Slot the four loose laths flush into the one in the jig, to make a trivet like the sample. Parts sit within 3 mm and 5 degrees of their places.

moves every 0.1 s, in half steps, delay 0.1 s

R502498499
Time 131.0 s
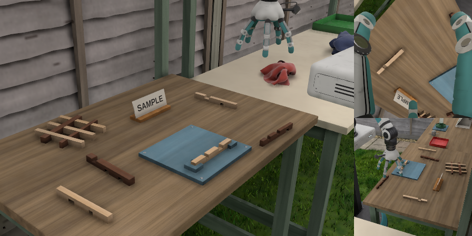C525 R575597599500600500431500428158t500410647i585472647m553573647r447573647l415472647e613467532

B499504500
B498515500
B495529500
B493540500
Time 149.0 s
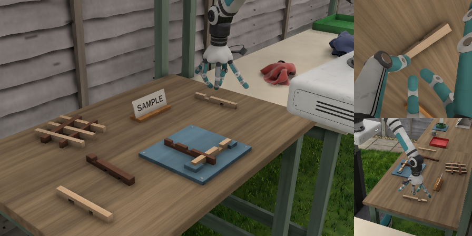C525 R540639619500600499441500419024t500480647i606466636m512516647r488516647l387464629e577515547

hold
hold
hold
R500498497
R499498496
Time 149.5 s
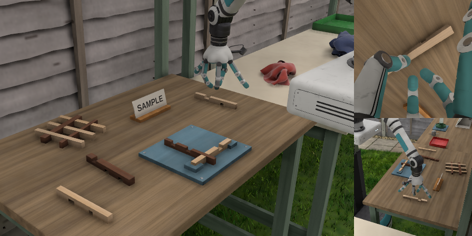C525 R539640619500600500441500419024t500480647i606466636m512516647r488516647l387464629e577515547

hold
hold
R502500499
R502514499t500497500m502503500r498503500
R502530499t500493500m504506500r496506500
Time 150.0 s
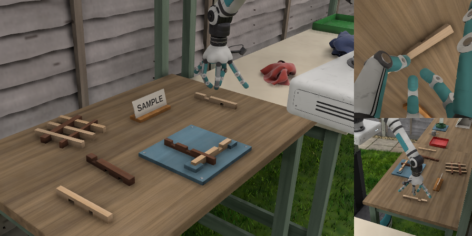C525 R539641619500600500441500419025t500479647i606466636m512517647r488517647l387464629e577516547

R502544499
R502550499
R502544499
R502532499
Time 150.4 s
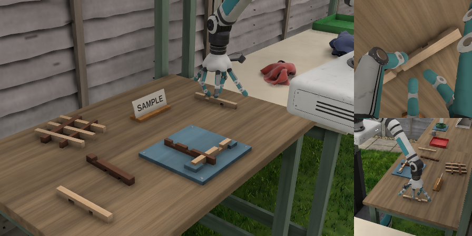C525 R539651619500600500441500419038t500473647i606466636m515522647r484522647l387464629e576523549

R503516498
hold
R502498499
hold
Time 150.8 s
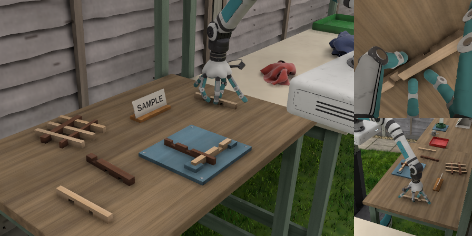C525 R539653619500600500441500419038t500473647i606466636m516522647r484522647l387464629e575525550

Rt500503500i507497493m499498500r501499500
Rt500506500m497495500r503496500
Rt500509500m495493500r505493500
Rt500510500m494491500r506491500
Rt500509500m493491500r507490500
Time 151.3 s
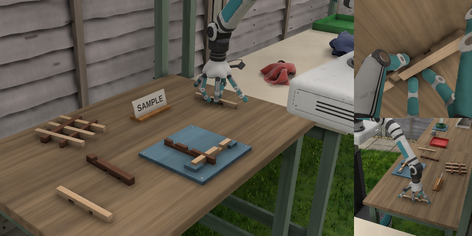C525 R539653619500600500441500419026t500480647i608464633m512517647r487518647l387464629e575525550

Rm496495499r503495499
Rt500502499m499498499r501499499
Rt500511494i503499497m496492495r504493495l503501502
R502496499t500518489i500501500m492487491r508488492l506502505
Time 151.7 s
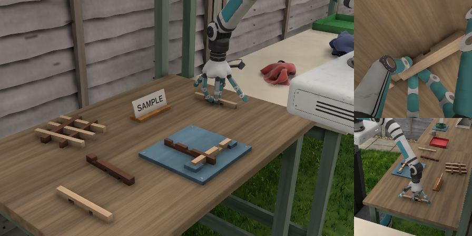C525 R539653619500600500441500419016t500484648i608464633m509513648r490514647l387464629e575525550

R502486499t500520487i497501503m490485489r510485490l506502505
R500474497t500520487i496502504m491484489r509485490l506502505
R500458490500504500500t500521486i496501503m492483489r508484490l506502505
R497448480500510500500t500521486i496501503m492482489r508483489l506502504
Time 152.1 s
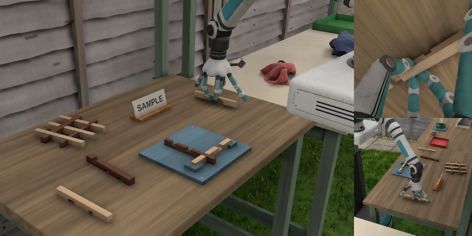C525 R539649618500600500440500420012t500486647i603467638m507513646r493513646l395466636e576520548

R492446456500520500500l506502504
R485452429500532500500t500522486i499500501l507502504
R477466402500546500500l506502504
R474484385500556500500t500521486m493482489r507483490l506502503
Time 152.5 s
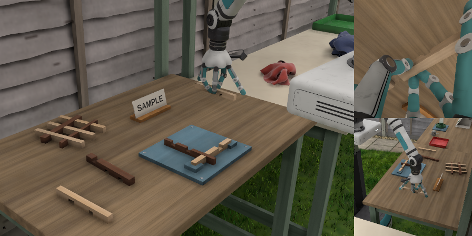C525 R537639607500600500426500433012t500486647i600467640m507512646r493512646l402468640e574506540

R473494376500560500500l505502503
R474498375498562501500r506483490l505501503
R474498375498562501500
R474498375497562500500i499501500m494482489l504501502
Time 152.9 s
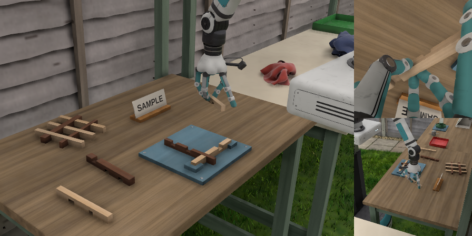C525 R529639577500600501403500477012t500486647i600467640m507512646r493512646l408470644e569495529

R473498376497562500500
R473498376498562501500i498501501
R474500375498562501500i495502503r505483490
R476502376498560501500i494502504
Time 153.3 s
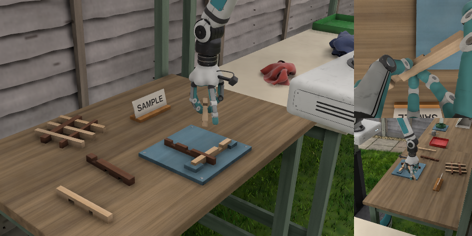C525 R523639550500600501403500524012t500486647i597469641m507512646r493512646l411471645e564488516

R477506385498558501500
R480512395498552501500
R483516420498540501500i499500500m495482489r505483490
R490516446497528500500
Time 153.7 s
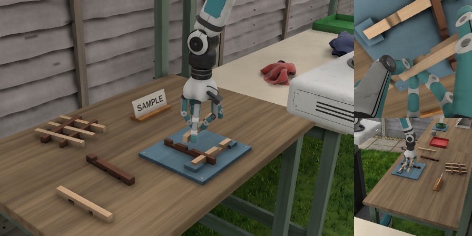C525 R518641528500600501418499558012t500486647i592470644m507512646r492512646l411471645e558487505

R495512474497516500500
R500508490i499500500m495481490r504482490
R502504499i498501501
hold
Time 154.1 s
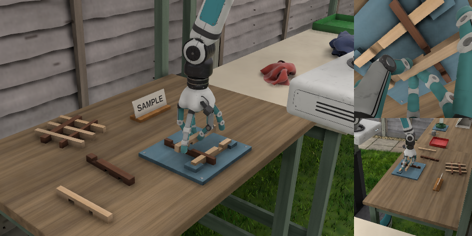C525 R517644524500600500423500564012t500486647i592470644m507512646r492512646l411471645e555489504

hold
Ri498500501m497482489r504483490
hold
hold
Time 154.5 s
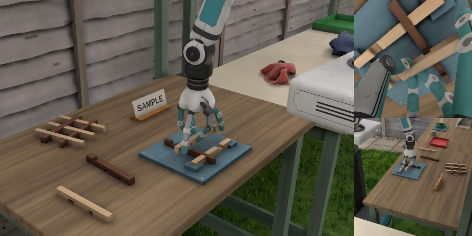C525 R517644524500600500423500563012t500485647i589471645m507511646r492511646l411471645e555489504

R504498502m497482490r503484491
hold
hold
Rt500523485r503483491
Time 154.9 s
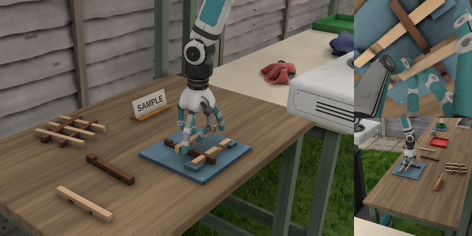C525 R517644524500600500423500563012t500485647i589471645m508511646r492511646l411471645e555489504

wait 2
R504500499
R504506499499500498500
R503510500498498497500
R501510502m498482490r502483491
R503508500
